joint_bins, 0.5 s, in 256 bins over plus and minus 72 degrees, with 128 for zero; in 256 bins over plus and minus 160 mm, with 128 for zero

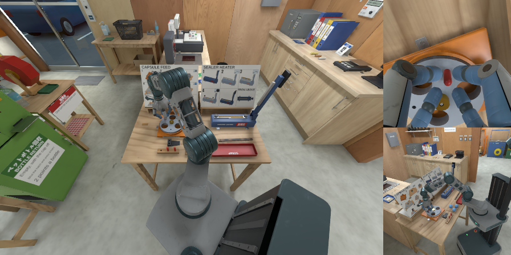R joints 61 -44 35 89 3 55 96, 554 -291 91, 0 -3 -100, -45 -89 3, 28, tips 0 -23 157, 24 0 157, 0 24 157, -24 0 157. Torso joints 578. Base. Head -52 50. Camera -12 102 746, 40 -50 -77, -78 -62 0

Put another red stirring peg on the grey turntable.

135 110 99 162 126 124 128 44 128 128 128 128 128 128 128 128 128 128 128 128 128 128 128 128 128 128
